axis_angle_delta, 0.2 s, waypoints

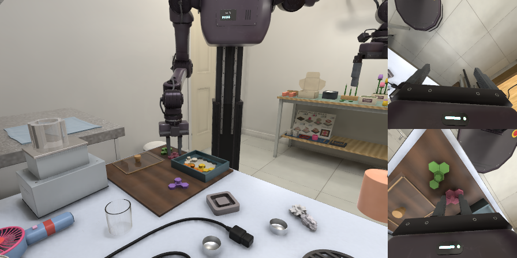R 310 -238 32, 0 0 -100, -27 96 0, 30. L 361 423 305, 0 0 -100, 0 100 0, 110. Base. Camera 1109 -116 370, -96 -5 -29, -5 100 0

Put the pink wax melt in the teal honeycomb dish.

right position: 0.0 0.0 0.0; rotation: 1.00 0.07 -0.04 0.2
left position: 0.0 0.0 0.0; rotation: 0.55 -0.83 -0.08 0.1
base: 0.0 0.0 0.0
